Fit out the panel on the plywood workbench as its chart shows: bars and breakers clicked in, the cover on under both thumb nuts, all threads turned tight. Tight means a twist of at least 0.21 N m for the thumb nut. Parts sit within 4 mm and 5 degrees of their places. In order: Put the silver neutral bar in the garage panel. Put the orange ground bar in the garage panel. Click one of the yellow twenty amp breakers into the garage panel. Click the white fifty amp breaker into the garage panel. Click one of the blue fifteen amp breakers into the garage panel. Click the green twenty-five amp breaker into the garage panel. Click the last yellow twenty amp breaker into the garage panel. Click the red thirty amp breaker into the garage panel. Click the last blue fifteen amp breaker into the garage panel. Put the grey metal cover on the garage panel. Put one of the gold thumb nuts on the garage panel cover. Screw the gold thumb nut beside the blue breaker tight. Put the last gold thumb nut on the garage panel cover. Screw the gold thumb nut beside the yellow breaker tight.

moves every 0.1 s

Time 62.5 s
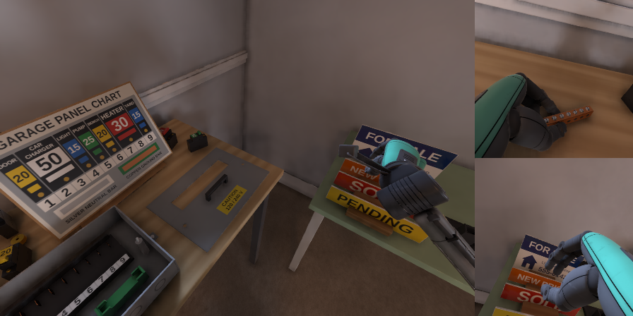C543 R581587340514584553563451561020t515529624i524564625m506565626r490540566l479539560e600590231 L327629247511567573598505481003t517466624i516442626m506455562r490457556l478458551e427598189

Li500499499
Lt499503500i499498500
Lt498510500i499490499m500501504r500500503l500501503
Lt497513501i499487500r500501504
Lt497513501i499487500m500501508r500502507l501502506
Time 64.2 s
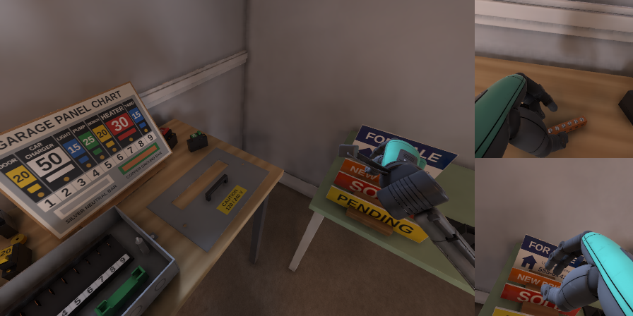C543 R581587340514584553563451561020t515529624i524564625m506565626r490540566l479539560e601590231 L327618248508579561598504483019t514478625i515430625m507457574r490460566l479461560e426594183

L502485510473496505500t501498500
L501488510472496505500
L501490510472496505500
L501491509474496504500
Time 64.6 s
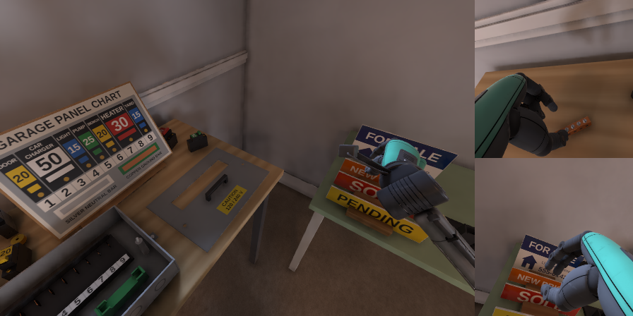C543 R581587340514584553563451561020t515529624i524564625m506565626r490540566l479539560e601590231 L328613251500596528599504486017t515476625i515430625m507457574r490460566l479461560e417590182

L501493507477496504500
L501495506482497503500
L501497504488499502500
L500498502494499501500
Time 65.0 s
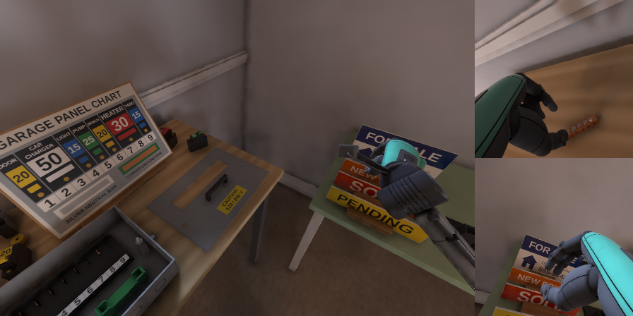C543 R581587340514584553563451561020t515529624i524564625m506565626r490540566l479539560e601590230 L328611252495600503599505489017t515476625i515430625m507457574r490460566l479461560e408586184

hold
L500501500499500500500
hold
hold
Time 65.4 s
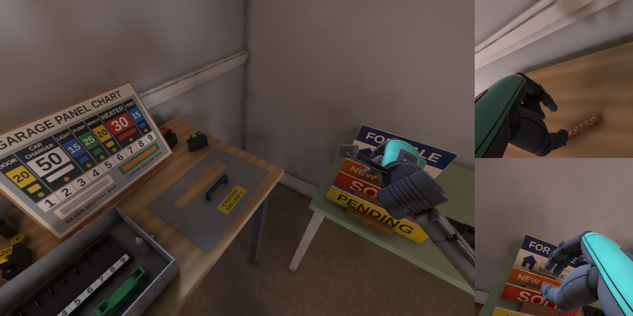C543 R581587340514584553563451561020t515529624i524564625m506565626r490540566l479539560e601590230 L328610252494600500599506489017t515476625i515430625m507457574r490460566l479461560e407586185

hold
hold
L501502501
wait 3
Lt500501500i500499501m500500501
Lt500508501i501490502m499499511
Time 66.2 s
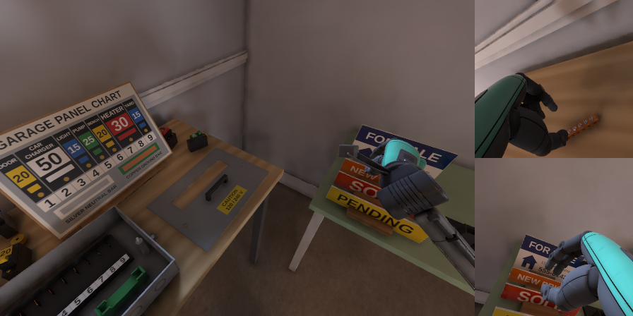C543 R581587340514584553563451561020t515529624i524564625m506565626r490540566l479539560e601590231 L328611252494600500599506489018t515476625i515430625m507457574r490460566l479461560e407586185

Lt500521502i503478502m498489532
Lt500530499i506471499m497463546
Lt501527497i504478497m500443537
Li506487497m502456516
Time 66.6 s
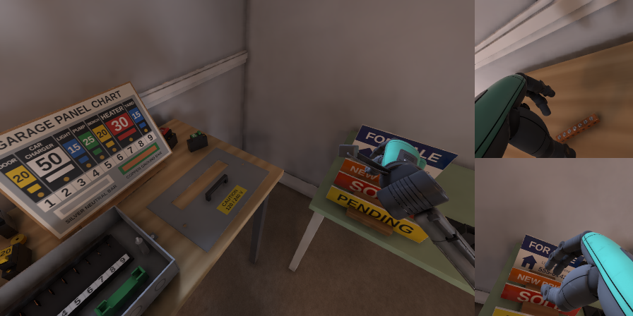C543 R581587340514584553563451561020t515529624i524564625m506565626r490540566l479539560e601590231 L328611252494600500599506489079t515505625i520400626m504422624r490460566l479461560e407586185

Lt500507498m503472501
Lm501489499
Lm500494500
hold
L500502500t500490501i500507501m500506500
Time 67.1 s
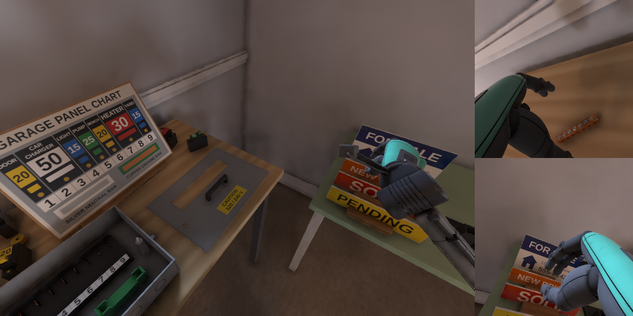C543 R581587340514584553563451561020t515529624i524564625m506565626r490540566l479539560e601590231 L328611252494600500599506489096t515512623i524394624m506394625r490460566l479461560e407586185

L500505500t500484502i500513501m500512500
L500509500t500484501i500513500m500512500
L500513500t500487500i500511500m500512500
L500514500t500488500i500512500m500512500
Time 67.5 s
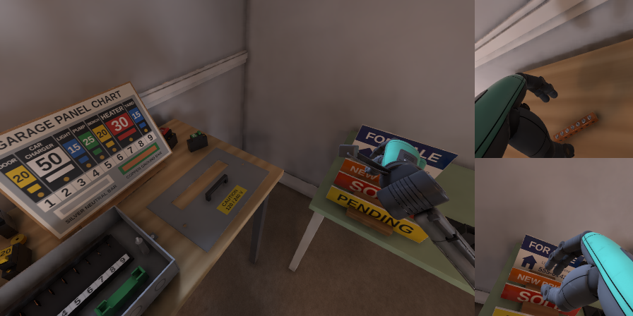C543 R581587340514584553563451561020t515529624i524564625m506565626r490540566l479539560e601590231 L328613252494600500599506489070t515494624i524410625m506408625r490460566l479461560e408587185

L500512500t500487500i500512500m500512500
L500508500t500488500i500512500m500512500
Li500510500m500512500
Lt500498500i500505500m500505500
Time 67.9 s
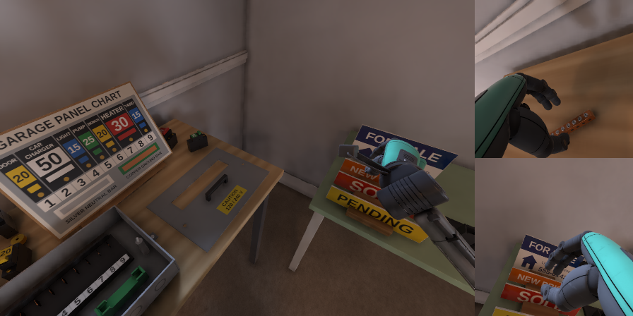C543 R581587340514584553563451561020t515529624i524564625m506565626r490540566l479539560e601590231 L328617252494600500599506489040t515480624i524426625m506424625r490460566l479461560e409587185

Lt500498500i500503500m500505500
Lt501493499i499505499m500504499l500500499
Lt500499500i500501500m500502500l500499500
L500501501l500500501
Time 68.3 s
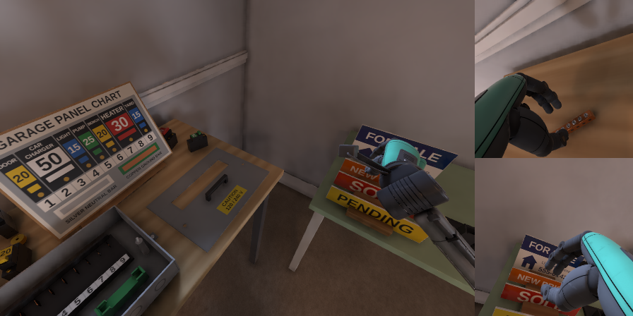C543 R581587340514584553563451561020t515529624i524564625m506565626r490540566l479539560e601590231 L328617252494600500599506489031t516475624i523430625m506429625r490460566l479461559e409587185

L502502504l500500501 B499501501
L503502507500501500500t500501500 B497502503
L504501509e495498501 B496504505
L505501511 B495504506
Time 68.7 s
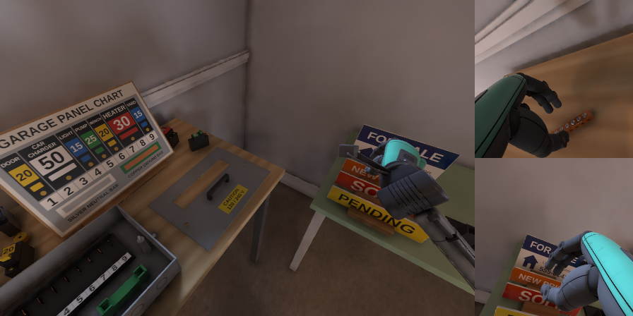C543 R581587340514584553563451561020t515529624i524564625m506565626r490540566l479539560e600590230 L329616255494600500599506489034t515478624i524429625m506428625r490460566l479461560e408587185

L507501514500501499500 B494505506
L508501518500502499500 B492506507
L509501520500503500500 B491507509
L510501521 B491508510
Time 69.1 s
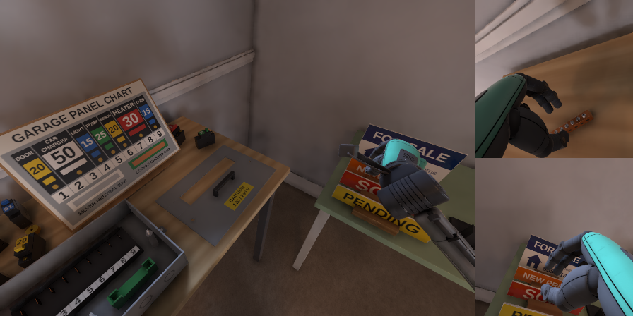C543 R581587340514584553563451561020t515529624i524564625m506565626r490540566l479539560e600590230 L332616261495600500599505486034t515478624i524429625m506428625r490460566l479461560e406588188

L511502522500502500500 B490508511
L513501525501502500500 B489509512
L513501527500503500500 B488509513
L515501528500503500500e489499514 B488510513
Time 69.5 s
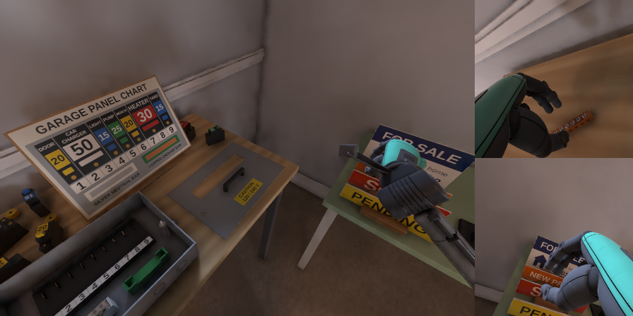C543 R581587340514584553563451561020t515529624i524564625m506565626r490540566l479539560e600590230 L336616270494600501599506484034t515478624i524429625m506428625r490460566l479461560e403589191

L515501529500503500500 B487510514
L516501530501503500500 B486511515
L517502531500503499500 B486511515
L518501531500503499500 B486512515
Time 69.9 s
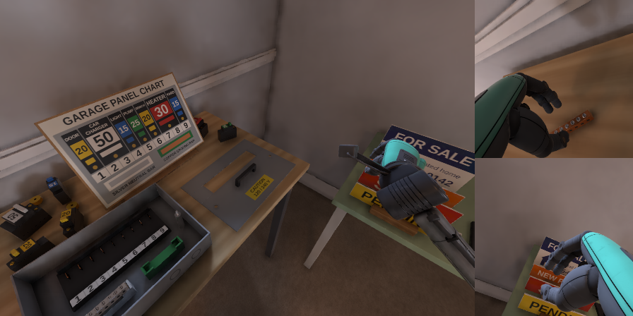C543 R581587340514584553563451561020t515529624i524564625m506565626r490540566l479539560e601590231 L343617283495600501598505479034t515478624i524429625m506428625r490460566l479461560e400590199

L518501531500503500500 B486511515
L519501531501503500500e491499520 B486512515
L519501530500503500500 B486511515
L519500530500503500500 B486512515
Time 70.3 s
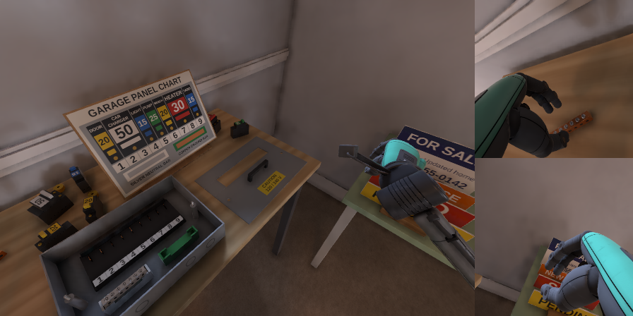C543 R581587340514584553563451561020t515529624i524564625m506565626r490540566l479539560e600590231 L351617296495600501597505475034t515478624i524429625m506428625r490460566l479461560e396590208

L519501530500503500500 B486511515
L519501528501503500500 B487511514
L518501527500503500500 B487510513
L518501526500503499500 B488510513
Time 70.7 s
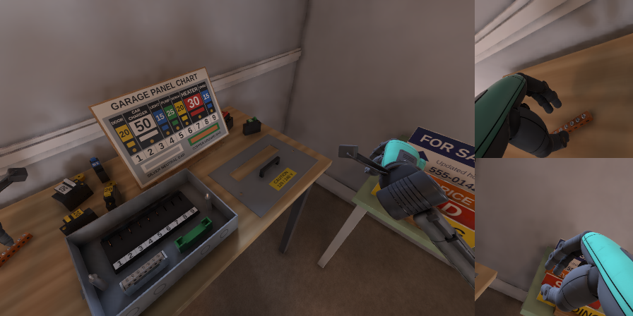C543 R581587340514584553563451561020t515529624i524564625m506565626r490540566l479539560e601590231 L358617307495600501596506471034t515478624i524429625m506428625r490460566l479461560e395591217

L517501524500503499500 B488509512
L516501522501503500500 B489509512
L515501520e498499517 B490508511
L514501518500502500500 B491507510
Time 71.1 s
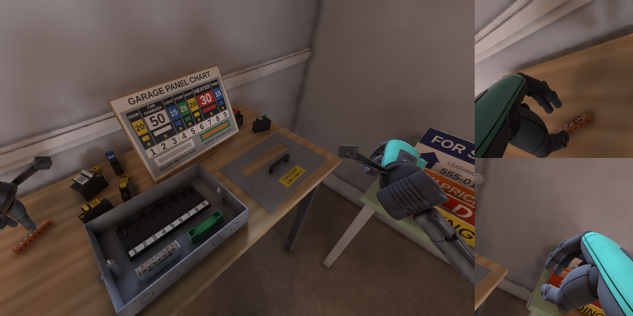C543 R581587340514584553563451561020t515529624i524564625m506565626r490540566l479539560e601590231 L365617317495600502595506468034t515478624i524429625m506428625r490460566l479461560e395591224

L511501516500502500500 B492506508
L511500515 B493506507
L509500512500501500500 B494505506
L507502509 B495504505
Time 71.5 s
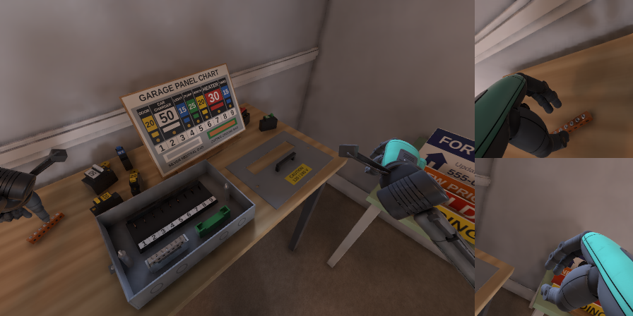C543 R581587340514584553563451561020t515529624i524564625m506565626r490540566l479539560e601590231 L369616323495600501594505466034t515478624i524429625m506428625r490460566l479461560e396591230

L505502507500501500500 B497503504
L504501505 B498502503
L502501503
hold
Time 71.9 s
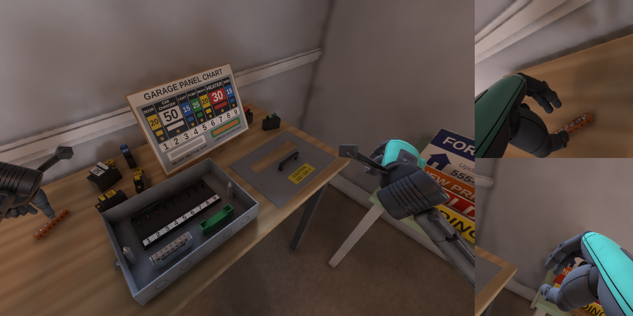C543 R581587340514584553563451561020t515529624i524564625m506565626r490540566l479539560e601590230 L370617325495600501594505465034t515478624i524429625m506428625r490460566l479461560e396591231

hold
hold
hold
L499505497
L498509495
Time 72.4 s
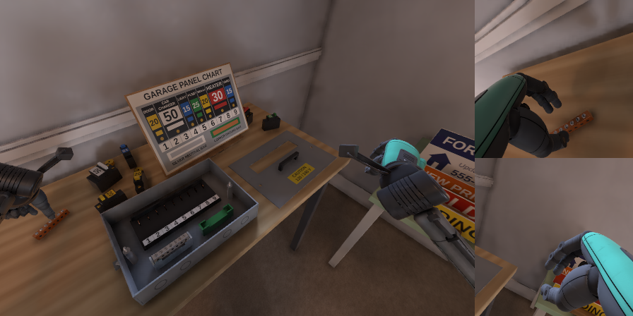C543 R581587340514584553563451561020t515529624i524564625m506565626r490540566l479539560e601590230 L370618324495600501594505465034t515478624i524429625m506428625r490460566l479461560e396591231

L498517495500499499500
L498523497
L499525499
L500520500
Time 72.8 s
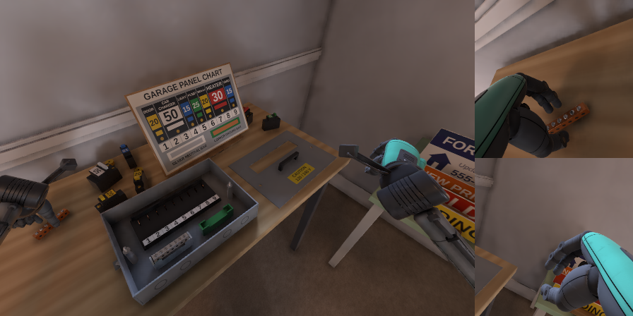C543 R581587340514584553563451561020t515529624i524564625m506565626r490540566l479539560e601590230 L370626323496600501594505466034t515478624i524429625m506428625r490460566l479461560e398593229

L500514500
L500511500
L500507500
hold
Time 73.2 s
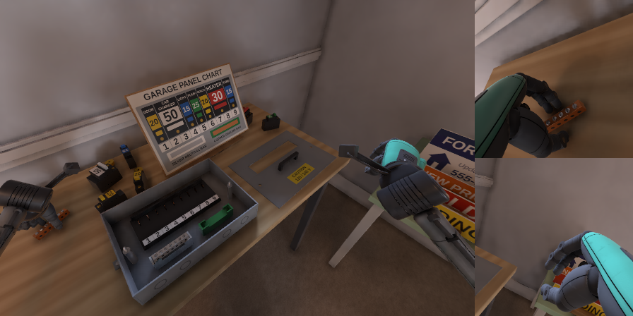C543 R581587340514584553563451561020t515529624i524564625m506565626r490540566l479539560e600590231 L369628323496600502594505466034t515478624i524429625m506428625r490460566l479461560e398594229

hold
hold
L500503500t500496500i500505500m500505500
L500501500500500501500
Li500505500m500505500
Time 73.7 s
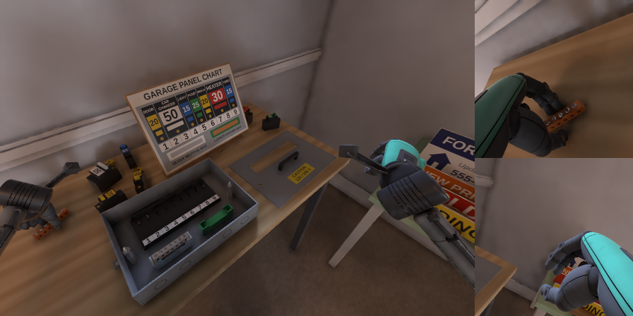C543 R581587340514584553563451561020t515529624i524564625m506565626r490540566l479539560e600590230 L370628323496600502594505466027t515475624i524433625m506433625r490460566l479461560e399594228

Lt500496500i500505500m500505500
Li500505500m500505500
L499501500t500496500i500505500m500505500
Lt500496500i500506500m500505500
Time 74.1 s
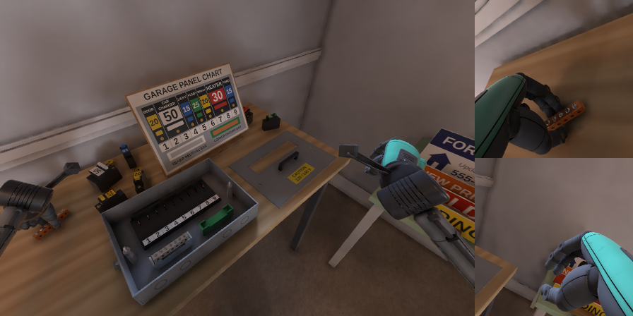C543 R581587340514584553563451561020t515529624i524564625m506565626r490540566l479539560e600590231 L370628323495600502594505466017t515471624i524439626m506439625r490460566l479461560e399594228

Lt500496500i500506500m500505500
Lt500496500i500506500m500505500
L499501500t500496500i500501500m500506500
Lt500501500m500506500
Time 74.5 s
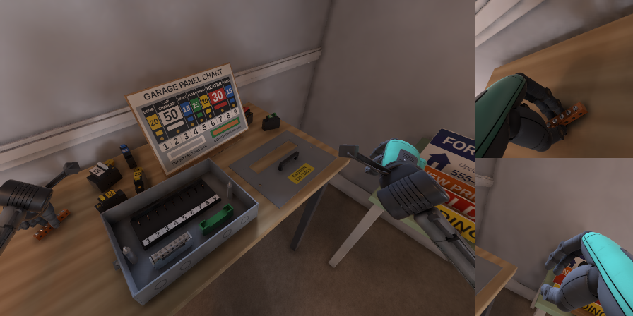C543 R581587340514584553563451561020t515529624i524564625m506565626r490540566l479539560e600590231 L369628323495600502594505466010t515469625i524443626m506444626r490460566l479461560e399593228

L499501501t500496499i499504499m500502499l500500499
Lt501488497i499507498m500504497r500499498l500500498
L500501500t502481494i498509497m499506496r500500497l501500497
Lm499507496r500500497
